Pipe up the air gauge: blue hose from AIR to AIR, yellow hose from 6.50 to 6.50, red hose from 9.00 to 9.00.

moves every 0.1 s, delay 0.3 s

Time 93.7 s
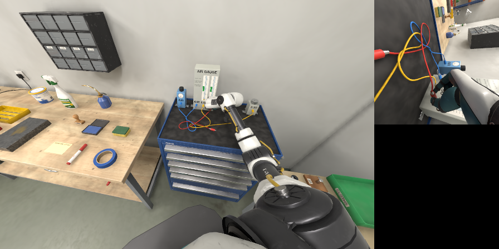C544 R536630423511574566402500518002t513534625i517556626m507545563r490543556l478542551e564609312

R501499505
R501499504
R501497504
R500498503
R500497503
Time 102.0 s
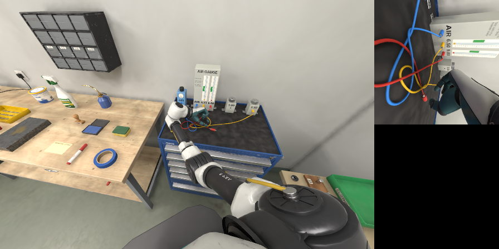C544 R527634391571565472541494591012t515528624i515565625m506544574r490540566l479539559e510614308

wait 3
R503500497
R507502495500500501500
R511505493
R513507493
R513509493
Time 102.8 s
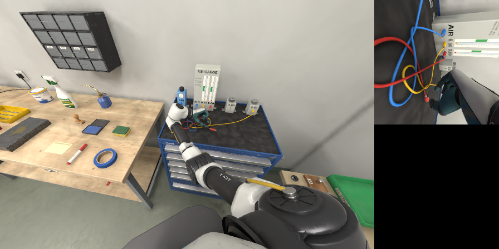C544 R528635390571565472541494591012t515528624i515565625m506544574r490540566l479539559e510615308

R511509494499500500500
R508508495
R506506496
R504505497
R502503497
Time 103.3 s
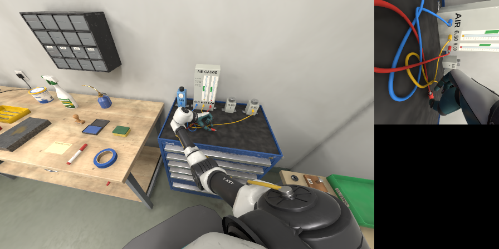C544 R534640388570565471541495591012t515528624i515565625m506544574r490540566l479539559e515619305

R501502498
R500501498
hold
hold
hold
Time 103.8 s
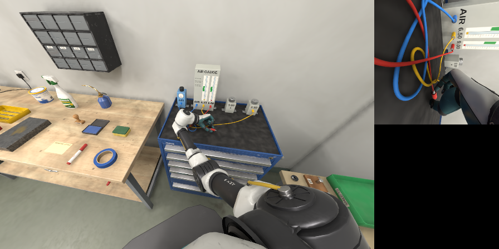C544 R536643387570565471541495591011t514528624i515565625m506544574r490540566l479539559e517620304

Rt501504500i500496500
hold
Ri501495500
Rt502504500i501495500
Rt502504500i501495500
R500500498i500494500
Rt501504500i500493499
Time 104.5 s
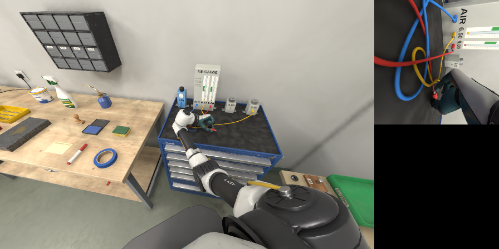C544 R536643387570565471541496591007t513531624i515562625m506544574r490540566l479539559e517620304

Rt502502499i501495498
Rt502507498i502491497m500500498r500501498l500501499
Rt502511496i502487495m500500497r500500497l501500497
Rt502512496r500500497l501501497
Rm500500497r500500497
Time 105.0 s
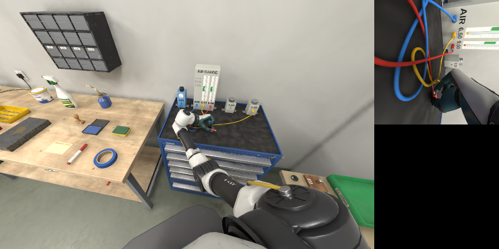C544 R536643387571565472541495591003t514534624i516559626m506544574r490540566l479539559e517620304

Rm500500497r500500497l501501498
Rt502511497i502487496m500500497r500500497l500500498
hold
Rm500500497r500500497l500500498
R499501498
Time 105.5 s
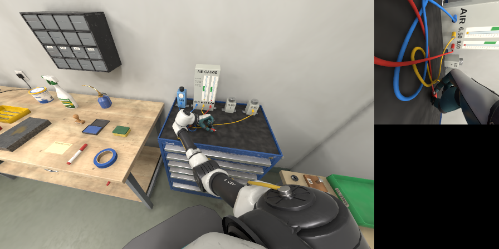C544 R536643387571565472541495591002t514535624i516558626m506544570r490540561l479540555e517620304

Rm500500497r500501497l500501498
hold
Rm500500497l500501498
Rr500501499l500501499
R500495499t503514495i503485494m500501498
R500490498t503515495i503484494r499502499
R501483499500498500500t502513496i502487495
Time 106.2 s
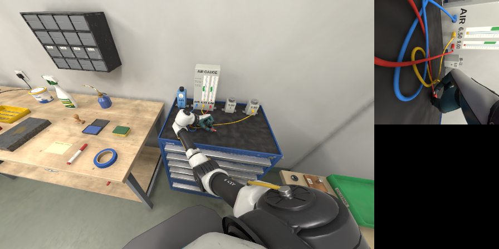C544 R536643387571565472541495591002t514535624i516558626m506545564r490541557l478541551e517620304

R503478500500493500500t501508498i501492497
R507475503500487500500t501507498i501494498m500499500
R512476506500481500500i501493498r500500501
R516478508500475500500m500499501
R519479509500471500500t501509498i501491497
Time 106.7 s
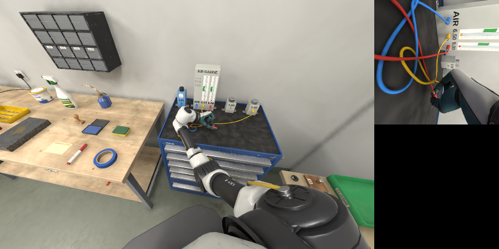C544 R537636388572565476535496593003t514534624i516558626m506546563r490543556l478542551e518621303

R520481509500470499500t501510497i501489496m501500500
R521484509499470499500t501512497i502488496m500501499r500500499
R520487509499470499500t501513496i502487495
R519489509500471500500t502515495i503485495r500501499
R518492509500473500500t502515495i503484494
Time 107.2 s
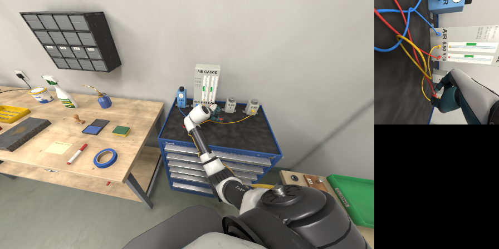C544 R546627394576565511489496599002t514534624i516558626m507545564r490543557l478542551e532627298

R518493509500474500500
R518495509499474500500
R519496509499474500500
R519498509499474501500
R519499510499474501500
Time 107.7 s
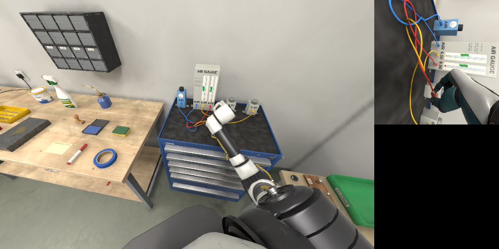C544 R555623401562564545443498582002t514535624i517558626m506545563r490543556l478542551e563624294

R518500510499476501500
R517501510499479500500
R515501509500482500500
R513501508500485501500
R511500507499487501500
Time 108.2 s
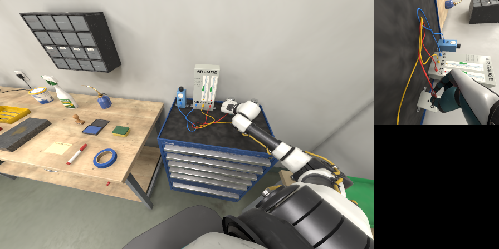C544 R562623407537565567413500549002t514535624i517558626m506545563r490543556l478542551e597597291

R509500506499490500500t502510497i500489496
R507500505500491500500t502509497i500491497
R505502503500492500500t502507498i501493498
R504501503500494500500
R503501503500495500500t501507498m500499501r500499501
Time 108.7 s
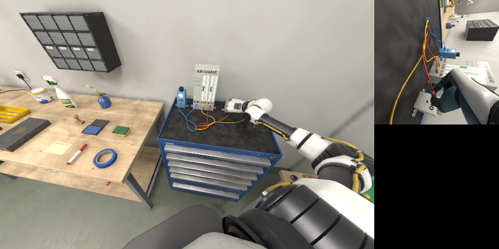C544 R568624411520565573404500527002t514535624i516558626m506545563r490543556l478542551e603582294

R502501503499496500500l501500501
R501502504
R500502504500499500500
hold
hold
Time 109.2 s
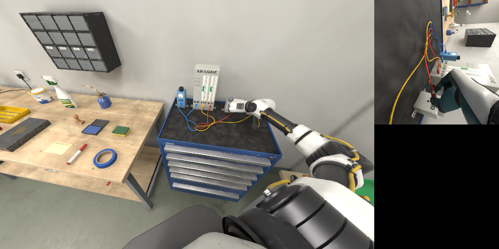C544 R570626414513565575402499518002t515534624i516559626m506544564r490542557l478542552e601583296

hold
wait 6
R498498499
hold
R498499499
hold
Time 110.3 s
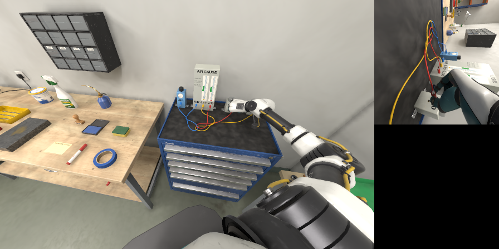C544 R570626415513565575401499517002t515534624i516559626m506544564r490542557l479542552e599586297

hold
hold
Rt500507498
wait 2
R499500500t500508498i501491497
R500503501499499499500t500512496i502487495
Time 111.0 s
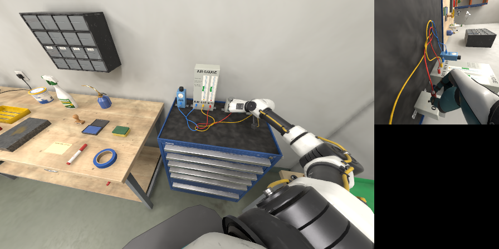C544 R570627415513565575401499517002t515534624i516559626m506544564r490542557l479542552e599586297

R501506503r500501499
R501508506499498500500t501513496i502486495m500501499l500500499
R501509507499498500500
R500508508499498500500
R500505508
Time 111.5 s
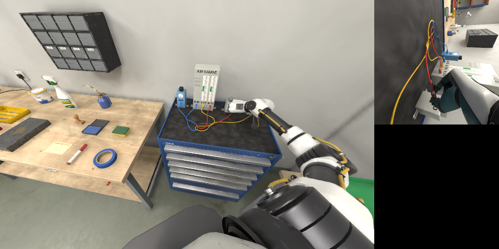C544 R571628416512566574401500516002t514535624i516558626m506544564r490543557l479542552e597589298

R500502507
R500499506500500499500
R500498505
R500498504
R500499502500500500500
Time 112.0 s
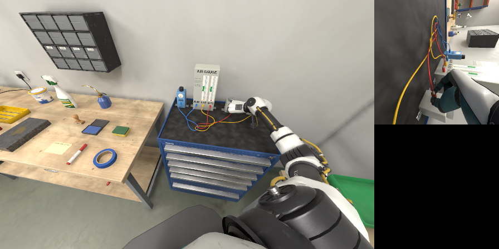C544 R571633420510567574401500514002t514535624i516558626m506545563r490543556l478542551e590595303

R499498502
R500498502
R500497502
R500497502
R500498502
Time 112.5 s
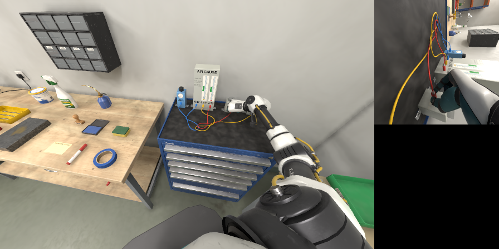C544 R571633423510567574401500514002t514535624i516558626m506545563r490543556l478542551e586596306

R500499502t501516494i502484494
R500498502t502519493i503482493
Rt502522492i504479491
Rt502524491i504476490
Rt503526489i505474488
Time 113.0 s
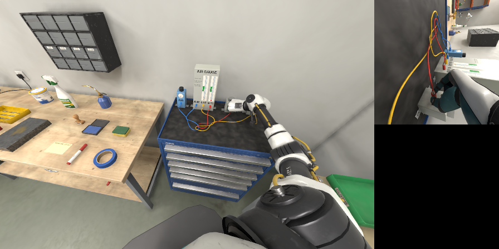C544 R572633424510567573401500513002t514535624i516558626m506545563r490543556l478542551e584596308

Rt503527488i505472487
R499498501
hold
hold
R500498502500499500500t503528487i506470485
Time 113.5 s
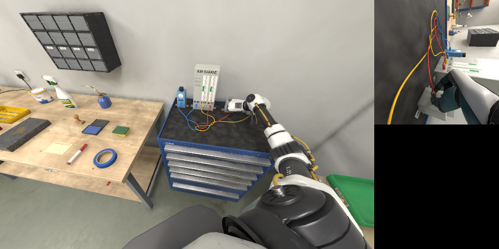C544 R572633424510567574401500513001t515536624i516558626m506545563r490543556l478542551e584596308

R500499504t503530486i506469484
R500498505
R500498505501499500500i506468483
R500499506
R500499506501499499500
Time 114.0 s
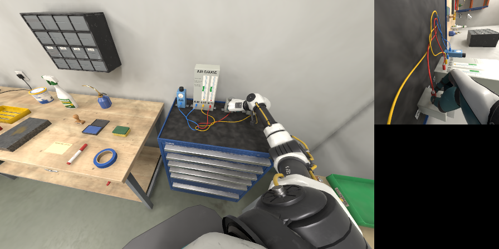C544 R572633425509567573401500512000t515536624i516558626m506545563r490543556l478542551e583596310

R501499507
R501499508500499500500
R501499508
R501498509501499500500t503529486
R501499510
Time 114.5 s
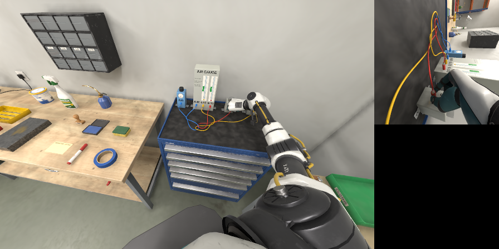C544 R572633426508567574401500511000t516536624i517558626m506545563r490543556l478542551e582596312

R501499508
R501499506501500499500
hold
hold
R500499505
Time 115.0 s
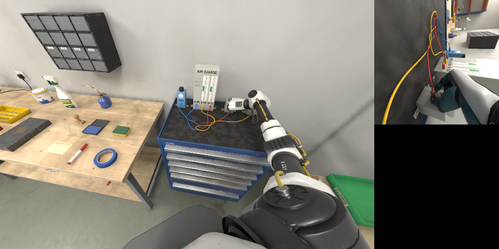C544 R573633428506568573400500509000t517537623i517558626m506545563r490543556l478542551e579595315

R500499503501502500500
R499499501501503500500
R498499499501503500500
R498499498501503499500
R497499497
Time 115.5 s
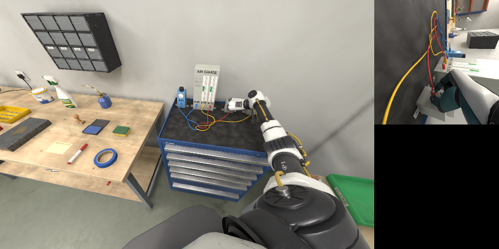C544 R573633427507567574400500509000t517537623i517558626m506545563r490543556l478542551e580595314

R497499496500501500500
Rt503527488i505471486
R498498497500501500500t504529487i506470485
Rt505530486i506469483
hold
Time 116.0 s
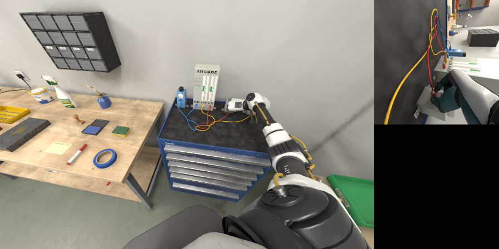C544 R572633425510567574401500513000t515536623i516558626m506545563r490543556l478542551e582596309

hold
Rt502516495i503483494
R498498498t500501500i500501500
Rt500498500i500502500
R499499498t500497500i499504500
Rt500494499i499507499m500500502r500499502l500499501
Rt500494500m500498506r500500504l501497503
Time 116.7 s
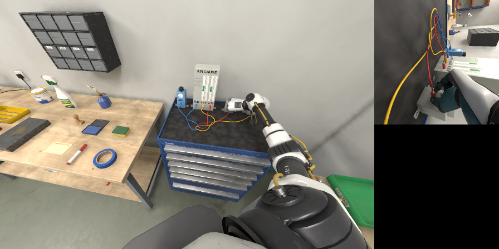C544 R572633425510567574401501514002t515535624i516558626m506545563r490543556l478542551e583596309

Rt500497500i499503500m500499504r500499504l500498505
R499496498m500499506l500499503
R499491497i500499500m500500505r500497504l500500502
R498485494m500500505r500498505l501500502
R496478491
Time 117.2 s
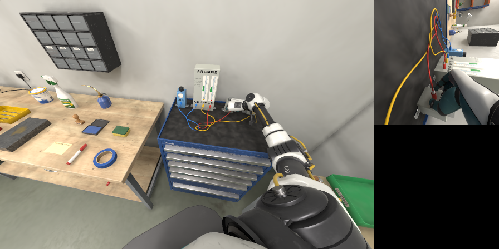C544 R572633425510567574401500513012t515528624i515566625m506544567r490542560l479539554e582596309

R491473488m500500502l500500502
R480474483r500500501l500500502
R469478479
R459484476l500500502
R453488475
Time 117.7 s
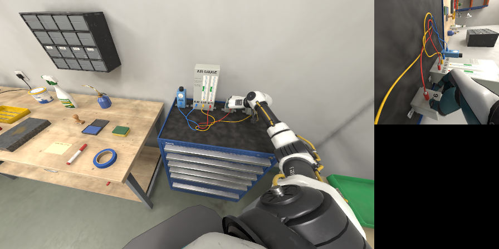C544 R570626423510567574401501514011t515528624i515565625m506543573r490540565l479539557e588594306

R454493476
R458495479
R464497482
R468497484
R475498487
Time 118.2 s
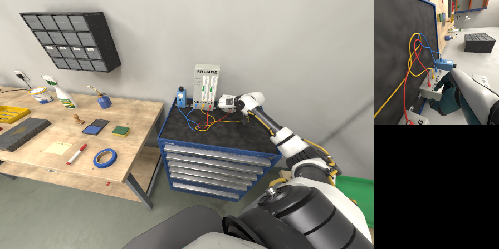C544 R551618412511567574401501514011t515528624i515565625m506543574r490540566l478539560e593594299

R481497490
R489498494
hold
hold
hold
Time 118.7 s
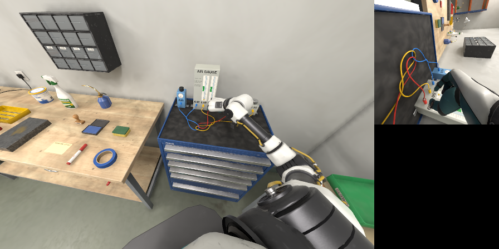C544 R536618404510567574401501514011t515528624i515565625m506543574r490540566l478539560e588603298

hold
hold
hold
hold
hold
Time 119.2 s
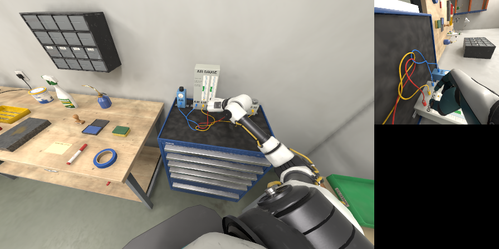C544 R535618404510567574401500514011t515528624i515565625m506543574r490540566l478539560e587604298

hold
hold
hold
hold
hold
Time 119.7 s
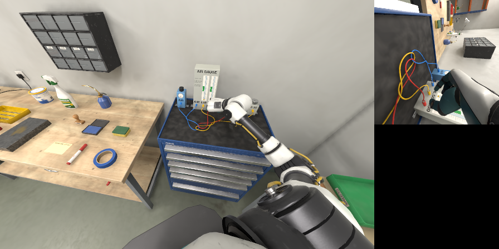C544 R535618404510567574401500514011t515528624i515565625m506543574r490540566l478539560e588604298

done
